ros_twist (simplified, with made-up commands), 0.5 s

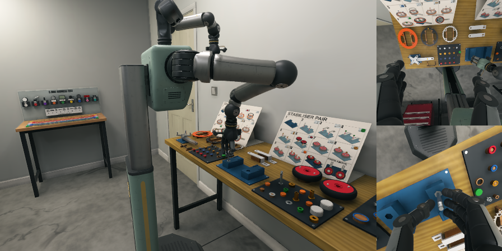R 353 -95 82, 1 10 -99, 18 98 10, 16, tips 0 -17 146, 23 14 146, 0 17 147, -23 14 146. L 431 225 528, 0 0 -100, 0 -100 0, 126, tips 0 76 145, 23 -74 147, 0 -74 147, -23 -74 147. Base. Camera -208 -980 495, 34 91 -24, 93 -36 -3

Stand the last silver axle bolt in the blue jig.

right_twist: {linear: {x: 0.003, y: -0.010, z: 0.050}, angular: {x: 0.00, y: 0.00, z: 0.00}}
right_gripper: {position: 0.020}
right_thumb: {thumb_x: 0.000, thumb_y: 0.000, thumb_z: 0.000}
right_index: {index_x: 0.000, index_y: 0.000, index_z: 0.000}
right_middle: {middle_x: 0.000, middle_y: -0.001, middle_z: -0.002}
right_ring: {ring_x: 0.000, ring_y: 0.000, ring_z: 0.000}
left_twist: {linear: {x: 0.000, y: 0.000, z: 0.000}, angular: {x: 0.00, y: 0.00, z: 0.00}}
left_gripper: {position: 0.126}
left_thumb: {thumb_x: 0.000, thumb_y: 0.000, thumb_z: 0.000}
left_index: {index_x: 0.000, index_y: 0.000, index_z: 0.000}
left_middle: {middle_x: 0.000, middle_y: 0.000, middle_z: 0.000}
left_ring: {ring_x: 0.000, ring_y: 0.000, ring_z: 0.000}
cmd_vel: {linear: {x: 0.000, y: 0.000}, angular: {z: 0.000}}
